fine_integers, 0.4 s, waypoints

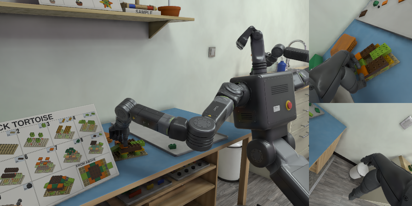R 319 -387 1004, 0 0 -100, 100 0 0, 96, tips 15 -12 123, 21 106 124, 4 106 125, -13 107 122, -28 104 102. L 308 628 800, 0 0 -100, -98 18 0, 7, tips 17 -31 106, 18 -60 108, 7 -44 75, -10 -40 66, -22 -39 60. Base. Camera -657 1149 1254, 79 -57 -23, -58 -81 0
31940,-38705,100350,22212,22211,13,9600,1494,-1203,12307,2112,10564,12424,394,10632,12533,-1255,10668,12163,-2816,10435,10223,30849,62836,80004,20156,-24083,8,655,1702,-3054,10624,1800,-6039,10795,653,-4379,7453,-985,-4029,6580,-2161,-3905,5993,0,0,0

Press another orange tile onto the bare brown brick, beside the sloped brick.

31987,-38757,100315,22221,22220,10,9600,1492,-1200,12307,2112,10562,12425,393,10631,12533,-1256,10666,12164,-2816,10434,10224,30802,62790,79061,20158,-24081,3,270,1754,-3463,10528,1839,-5717,10666,649,-4392,7478,-986,-4036,6575,-2141,-3908,6005,-45,31,4
